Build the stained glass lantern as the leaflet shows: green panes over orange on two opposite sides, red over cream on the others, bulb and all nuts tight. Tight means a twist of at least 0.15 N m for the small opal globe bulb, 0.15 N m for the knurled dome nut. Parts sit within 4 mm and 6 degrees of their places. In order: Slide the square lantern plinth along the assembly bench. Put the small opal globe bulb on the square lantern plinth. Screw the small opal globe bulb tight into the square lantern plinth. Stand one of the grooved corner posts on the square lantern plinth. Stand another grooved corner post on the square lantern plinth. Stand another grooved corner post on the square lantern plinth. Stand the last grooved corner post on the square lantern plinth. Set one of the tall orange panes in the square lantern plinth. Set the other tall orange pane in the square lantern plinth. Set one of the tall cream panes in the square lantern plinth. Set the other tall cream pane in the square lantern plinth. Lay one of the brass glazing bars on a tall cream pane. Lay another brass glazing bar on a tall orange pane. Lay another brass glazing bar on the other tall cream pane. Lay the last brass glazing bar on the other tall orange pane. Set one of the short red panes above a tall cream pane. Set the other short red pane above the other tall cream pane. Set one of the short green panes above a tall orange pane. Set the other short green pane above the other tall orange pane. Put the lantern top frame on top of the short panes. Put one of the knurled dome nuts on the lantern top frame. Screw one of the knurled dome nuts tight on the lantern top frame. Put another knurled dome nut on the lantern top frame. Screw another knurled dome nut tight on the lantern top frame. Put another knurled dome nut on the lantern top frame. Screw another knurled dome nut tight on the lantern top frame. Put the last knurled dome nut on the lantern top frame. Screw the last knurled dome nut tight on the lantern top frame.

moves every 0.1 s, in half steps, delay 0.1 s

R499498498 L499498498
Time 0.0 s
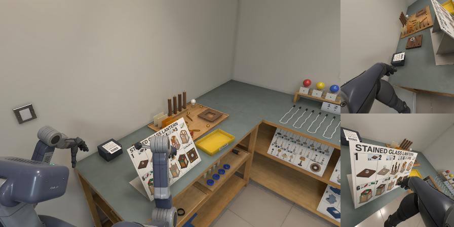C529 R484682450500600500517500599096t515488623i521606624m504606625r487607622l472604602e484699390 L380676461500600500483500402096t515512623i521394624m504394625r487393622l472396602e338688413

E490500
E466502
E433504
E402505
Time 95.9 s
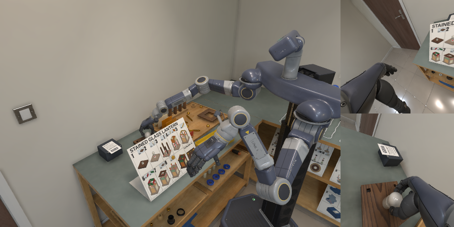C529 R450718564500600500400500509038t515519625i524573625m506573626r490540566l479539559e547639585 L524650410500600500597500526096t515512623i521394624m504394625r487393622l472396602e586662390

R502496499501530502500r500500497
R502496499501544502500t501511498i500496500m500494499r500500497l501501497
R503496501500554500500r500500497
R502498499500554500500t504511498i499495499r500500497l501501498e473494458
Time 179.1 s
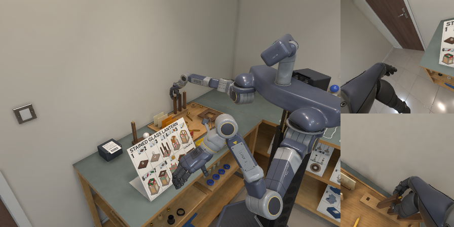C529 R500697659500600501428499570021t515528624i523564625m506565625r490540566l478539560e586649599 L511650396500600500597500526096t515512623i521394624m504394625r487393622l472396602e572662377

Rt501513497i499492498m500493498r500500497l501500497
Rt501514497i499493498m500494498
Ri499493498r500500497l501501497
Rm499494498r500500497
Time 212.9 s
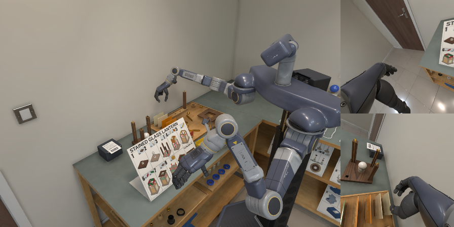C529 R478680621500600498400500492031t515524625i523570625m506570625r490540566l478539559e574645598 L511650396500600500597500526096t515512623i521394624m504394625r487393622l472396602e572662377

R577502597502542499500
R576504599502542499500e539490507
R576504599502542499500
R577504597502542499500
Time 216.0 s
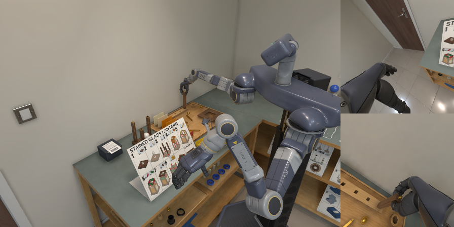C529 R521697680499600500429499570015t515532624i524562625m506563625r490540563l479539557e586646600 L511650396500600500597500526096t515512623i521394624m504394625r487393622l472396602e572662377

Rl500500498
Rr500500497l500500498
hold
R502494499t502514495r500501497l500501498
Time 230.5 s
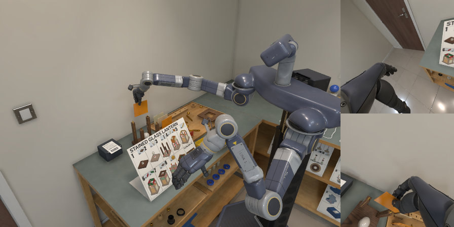C529 R439662573497600505441494580000t515538624i524552626m506552625r490543556l478541551e532629570 L511650396500600500597500526096t515512623i521394624m504394625r487393622l472396602e572662377

R499518498
R503504501
hold
hold
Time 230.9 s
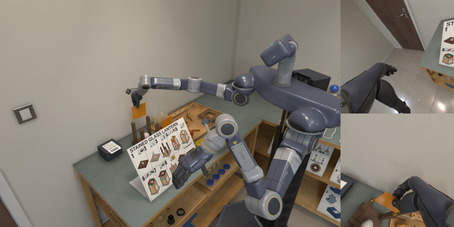C529 R437666573496600506441493581000t515538624i524552626m506552625r490543556l478541551e531631568 L511650396500600500597500526096t515512623i521394624m504394625r487393622l472396602e572662377

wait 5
R504498499
hold
hold
hold
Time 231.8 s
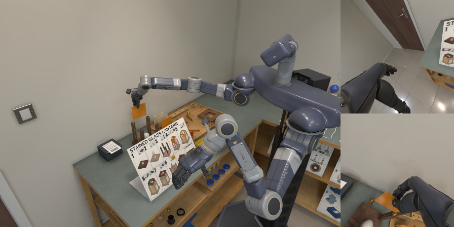C529 R437667573496600506441493581000t515538624i524552626m506552625r490543556l478541551e531631568 L511650396500600500597500526096t515512623i521394624m504394625r487393622l472396602e572662377

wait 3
R502500499501504497500
R502504499501506494500
R501510497
R503512498502500499500
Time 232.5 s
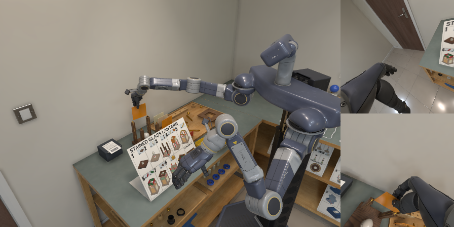C529 R437668573499600506443494582000t515538624i524552626m506552625r490543556l478541551e529631566 L511650396500600500597500526096t515512623i521394624m504394625r487393622l472396602e572662377

R504512499
R503512501
R503512501
R503510498
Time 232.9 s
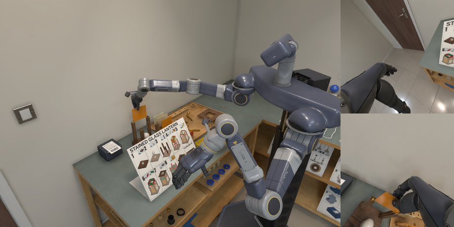C529 R437671573499600507443494582000t515538624i524552626m506552625r490543556l478541551e529633566 L511650396500600500597500526096t515512623i521394624m504394625r487393622l472396602e572662377

R503506498
hold
hold
hold
R504514499
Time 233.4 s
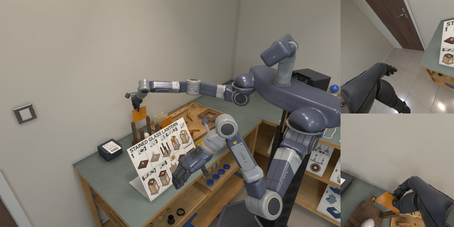C529 R436673573499600507443494582000t515538624i524552626m506552625r490543556l478541551e529634566 L511650396500600500597500526096t515512623i521394624m504394625r487393622l472396602e572662377

R504532499
R503546501e501516497
R502552499
R504556499
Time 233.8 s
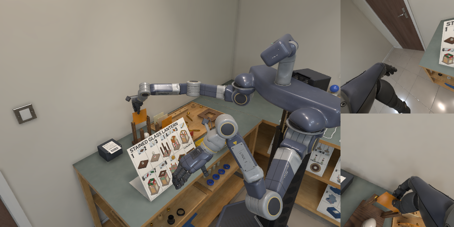C529 R437679573499600507443494582000t515538624i524552626m506552625r490543556l478541551e530637566 L511650396500600500597500526096t515512623i521394624m504394625r487393622l472396602e572662377

R504558499
R502554499
R503556498
R503556498
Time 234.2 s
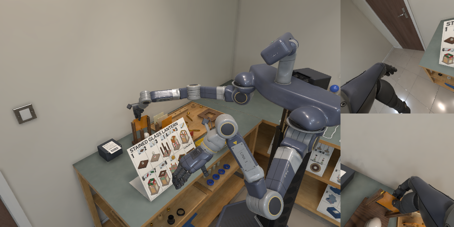C529 R437692573499600507443494582000t515538624i524552626m506552625r490543556l478541551e530643565 L511650396500600500597500526096t515512623i521394624m504394625r487393622l472396602e573662377

R502554499t502511497m499494497r500501500
R503554498
R504550499
R504538499
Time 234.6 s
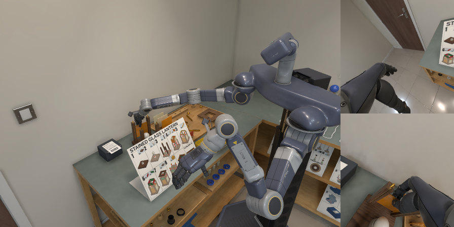C529 R436703573499600507443494582000t515538624i524552626m506552625r490543556l478541551e531649563 L511650396500600500597500526096t515512623i521394624m504394625r487393622l472396602e573662377

R504524499e493504490
R502508499
hold
hold
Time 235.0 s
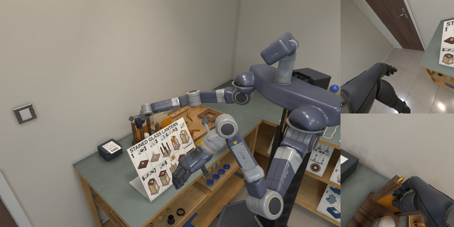C529 R437711573499600507443494582000t515538625i524552626m506552625r490543556l478541551e530651562 L511650396500600500597500526096t515512623i521394624m504394625r487393622l472396602e573662377

hold
hold
Rt501508497i499495498m500496498
Rt500503499i500498499m500499499
Rt500499500i500501500m500501500
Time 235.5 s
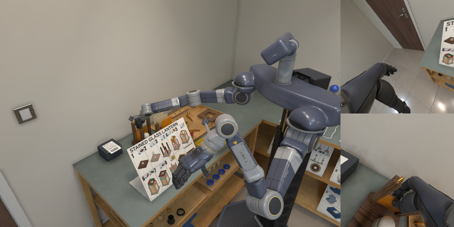C529 R437711573499600507443494582000t515538625i524552626m506552625r490543556l478541551e530651562 L511650396500600500597500526096t515512623i521394624m504394625r487393622l472396602e573662377

R504494499t500498500i500502500m500502500
R504478499t500497500i500503500m500503500
R503458501t500496500i500504500m500504500
R503436501i500507500m500506500r500498503l500500503
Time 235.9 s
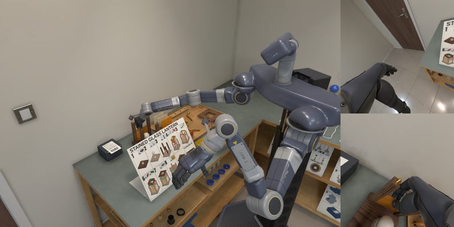C529 R437708573499600507443494582004t515535625i524554626m506555625r490543556l478541551e531650562 L511650396500600500597500526096t515512623i521394624m504394625r487393622l472396602e573662377

R507422503t500499500m500504500r500499503l500499503
R517418510t500498500i500506500m500505500r500498506l501498506
R530424518499498498500r500499504l500499504e518468536
R543440531496494498500l500500503e533476550
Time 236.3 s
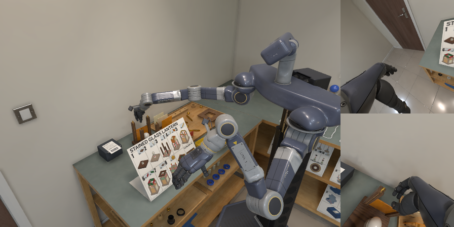C529 R439692574499600507443494582014t515533625i524561626m506561625r490541561l478540556e532645567 L511650396500600500597500526096t515512623i521394624m504394625r487393622l472396602e573662377

R557458543497492499500r500500502l500500502e547490560
R572478555497492499500r500500502e566506567
R586498564496490498500r500500502e581516568
R591518568494490499500r500500502l501500501e592526563
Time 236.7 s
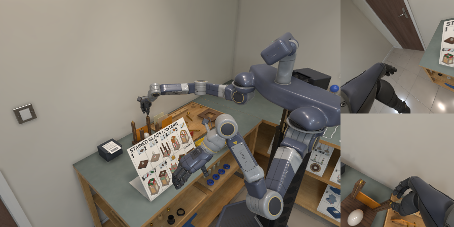C529 R452685585499600505438496578016t515532625i524563626m506563625r490541564l478540558e543642581 L511650396500600500597500526096t515512623i521394624m504394625r487393622l472396602e572662377

R590532567494490499500e597530552
R586542564496490498500
R580548559497490499500r500499501
R567552548497492499500
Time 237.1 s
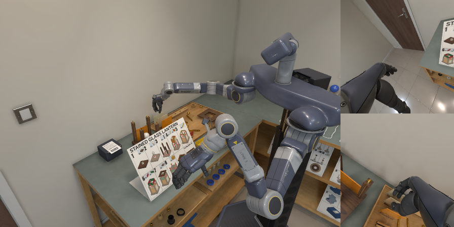C529 R471693600500600502432499573016t515531625i524563626m506563625r490541565l479540559e564649593 L511650396500600500597500526096t515512623i521394624m504394625r487393622l472396602e572662377

R553550538497494499500e556526507
R534542525
R518530512500498500500
R508516504
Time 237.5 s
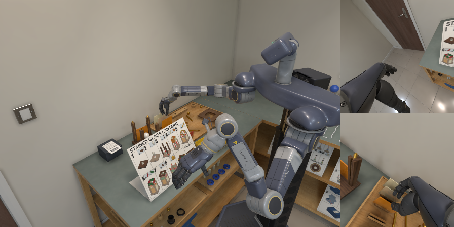C529 R480703608500600500429500571016t515531625i524563626m506563625r490540566l479540559e578655596 L511650396500600500597500526096t515512623i521394624m504394625r487393622l472396602e572662377

hold
hold
hold
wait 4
R503512498
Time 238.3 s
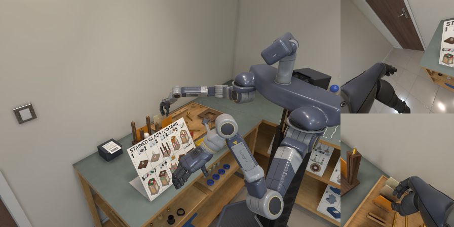C529 R481704608500600500429500570016t515531625i524563626m506563625r490540566l479540559e579657595 L511650396500600500597500526096t515512623i521394624m504394625r487393622l472396602e572662377

R503528498
R502538499
R502540499t500505500i500495500m500496500
R503532498t500506500i500494500m500495500
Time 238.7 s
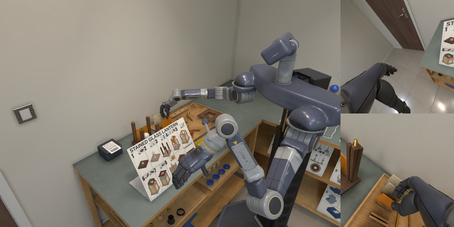C529 R481711608500600500429500570016t515532625i524563626m506562625r490540566l479540559e579660594 L511650396500600500597500526096t515512623i521394624m504394625r487393622l472396602e572662377

R502520499t500506500i500494500m500495500
R502510499t500506500i499494500m500495500e497498499
Rt500505500i499494500m500495500
Rt500505500i500494500m500495500
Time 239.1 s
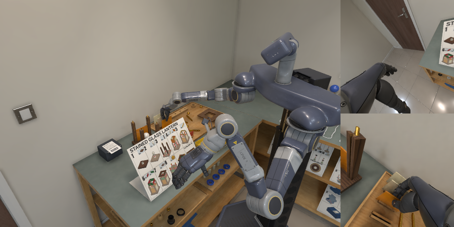C529 R481716608500600500429500570002t515539625i524555626m506556625r490540566l479540559e579662593 L511650396500600500597500526096t515512623i521394624m504394625r487393622l472396602e572662377

Rt500504499i500497499m500499500
Rt501509497i499496498m500498498r500500499
Rt501513495i498495497m500497497r500500497l500500497
Rt502514495i498493497m500495497
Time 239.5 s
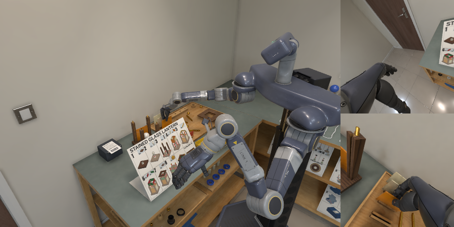C529 R481716608500600500429500570000t515540625i524554626m506555625r490540566l479540559e579661593 L511650396500600500597500526096t515512623i521394624m504394625r487393622l472396602e573662377

Rr500500497
Rr500500497l501501498
Rr500500497l501501498
hold
Rr500500497l500500498
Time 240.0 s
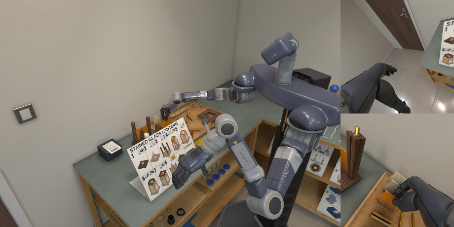C529 R481716608500600500429500570000t515541625i524554626m507555625r490540561l479540555e579661593 L511650396500600500597500526096t515512623i521394624m504394625r487393622l472396602e573662377

hold
R501496497r500501497l500500498
hold
hold
Rr499501499l500501499
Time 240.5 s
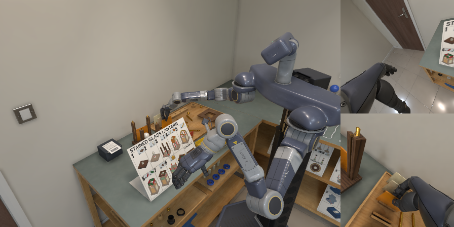C529 R480716608500600500429500570000t515541625i524554626m507555625r491541557l479541552e579661593 L511650396500600500597500526096t515512623i521394624m504394625r487393622l472396602e573662377

hold
R502486499
R502468499r500502499
R501448494
R498434487
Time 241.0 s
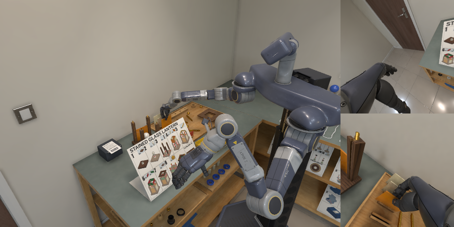C529 R480714608500600500429500570000t515541625i524554626m507555625r490541557l478542551e579660594 L511650396500600500597500526096t515512623i521394624m504394625r487393622l472396602e573662377

R488422469500502500500e478464510
R477414445501504502500e460458506
R469412427501506502500e446458499
R464416416501508502500e433458491
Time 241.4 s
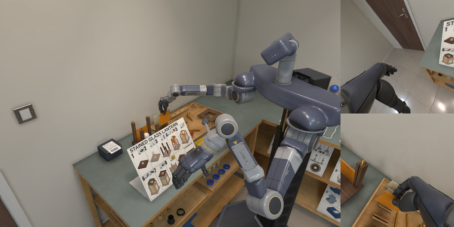C529 R477696601499600501430499572000t515541625i524554626m507555625r490543556l478542551e575653596 L511650396500600500597500526096t515512623i521394624m504394625r487393622l472396602e572662377

R460422411503508501500e421458481
R459426406503508501500e419458474
R458430405503508501500e413460463
R456434401502508503500e411458452
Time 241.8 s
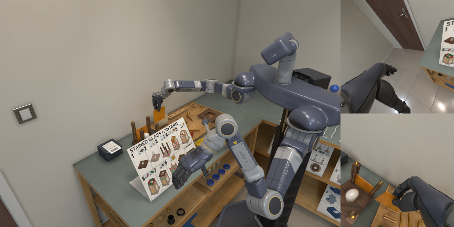C529 R470681585498600502434497575000t515541625i524554626m507555625r490543556l478542551e559644592 L511650396500600500597500526096t515512623i521394624m504394625r487393622l472396602e572662377

R456440401502508503500e416456446
R458448405504506502500
R464460413503506501500
R471476430501506502500
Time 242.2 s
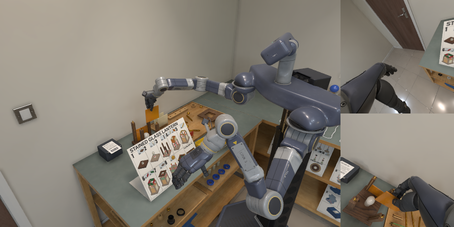C529 R459667561497600505439494579000t515541625i524554626m507555625r490543556l478542551e541635580 L511650396500600500597500526096t515512623i521394624m504394625r487393622l472396602e572662377

R480496453501504502500
R490512475
R499518491
hold
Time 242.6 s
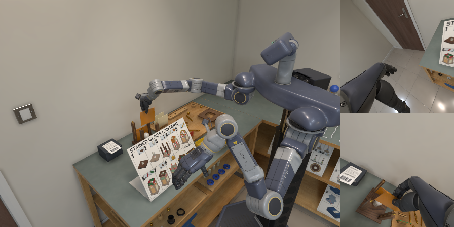C529 R454665549496600506442493581000t515541625i524554626m507555625r490543556l478542551e533634571 L511650396500600500597500526096t515512623i521394624m504394625r487393622l472396602e572662377

hold
hold
hold
hold
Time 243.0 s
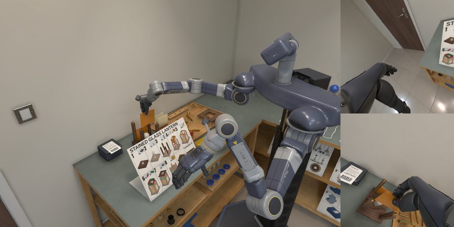C529 R454667549496600505442493581000t515541625i524554626m507555625r490543556l478542551e533635571 L511650396500600500597500526096t515512623i521394624m504394625r487393622l472396602e572662377

hold
hold
hold
hold
R504498499
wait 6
R504502499499504498500
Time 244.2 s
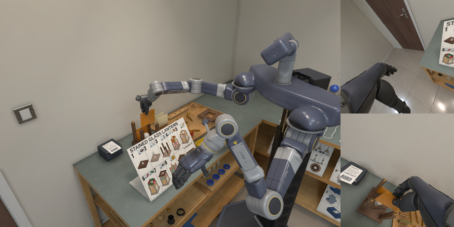C529 R454667549496600505442493581000t515541625i524554626m507555625r490543556l478542551e533635571 L511650396500600500597500526096t515512623i521394624m504394625r487393622l472396602e572662377

R504506499499508496500
R503508498499506496500
R503512498501502497500
R503514498
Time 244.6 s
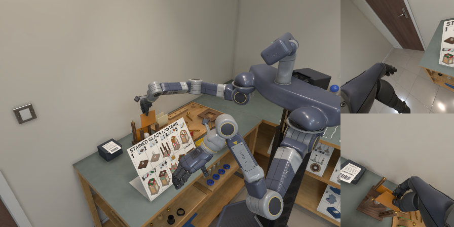C529 R454669549499600505445495583000t515541625i524554626m507555625r490543556l478542551e532635570 L511650396500600500597500526096t515512623i521394624m504394625r487393622l472396602e572662377

R503512501e499502498
R503512501e499502498
R503510501e499504498
R503506498
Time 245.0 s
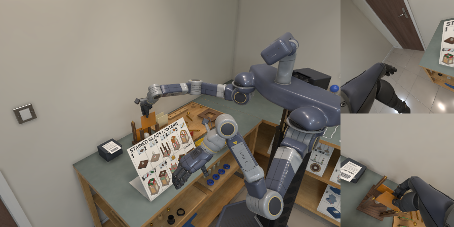C529 R454672549499600505445495583000t515541625i524554626m507555625r490543556l478542551e533636570 L511650396500600500597500526096t515512623i521394624m504394625r487393622l472396602e572662377

hold
R502498499
hold
R503500501
R504514499
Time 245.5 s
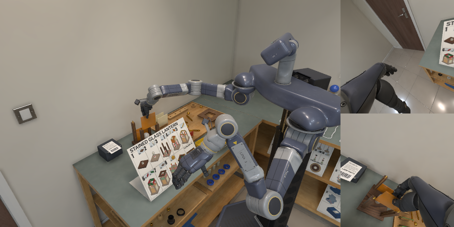C529 R454673549499600505445495583000t515541625i524554626m507555625r490543556l478542551e533637570 L511650396500600500597500526096t515512623i521394624m504394625r487393622l472396602e572662377

R503532501
R502546499
R502554499
R502556499e502524496
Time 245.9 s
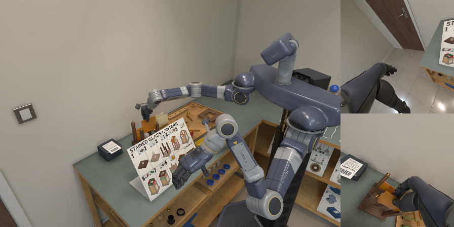C529 R454679549499600505445495583000t515541625i524554626m507555625r490543556l478542551e533641570 L511650396500600500597500526096t515512623i521394624m504394625r487393622l472396602e572662377

R504556499e503522498
R504556499
R503556501
R503556501
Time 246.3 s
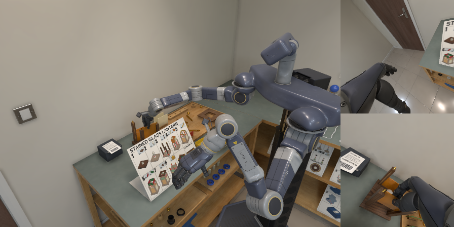C529 R454694549499600505445495583000t515541625i524554626m507555625r490543556l478542551e534646570 L511650396500600500597500526096t515512623i521394624m504394625r487393622l472396602e572662377

R502556499
R502554499e500522490
R504550499e500520490
R504538499e502518492
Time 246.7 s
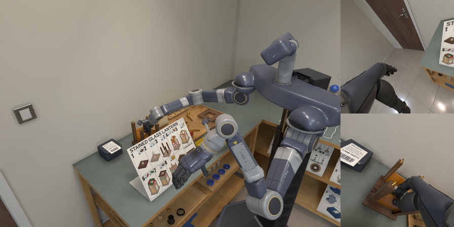C529 R454707549499600505445495583000t515541625i524554626m507555625r490543556l478542551e535653569 L511650396500600500597500526096t515512623i521394624m504394625r487393622l472396602e572662377

R502524499e500510493
R502510499t503512495
hold
hold
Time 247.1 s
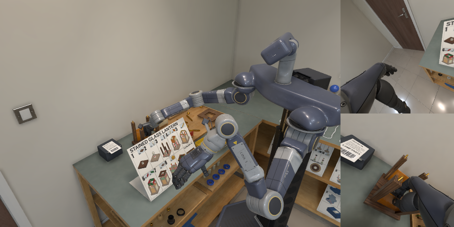C529 R454711549499600505445495583000t515541624i524554626m507555625r490543556l478542551e536655568 L511650396500600500597500526096t515512623i521394624m504394625r487393622l472396602e573662377

hold
R503498501t502509497i499495498m499496498
Rt501503499i500498499m500499499
Rt500499500i500501500m500501500
R503494501t500498500i500502500m500502500
R502476499t500497500i500503500m500503500
R501456502t500496500i500504500m500504500
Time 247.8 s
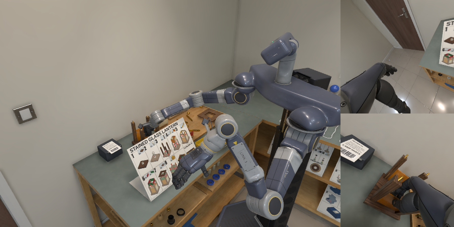C529 R454711549499600505445495583002t515539624i524555626m506556625r490543556l478542551e536655568 L511650396500600500597500526096t515512623i521394624m504394625r487393622l472396602e573662377

R502436503t500495500i499505500r500498504l500499502
R506424508r500499504l500498505e496464512
R510428525499498498500t500496500i500504500m500503500r500498507l500499504e506464523
R517440549499496498500i500502500e523472537
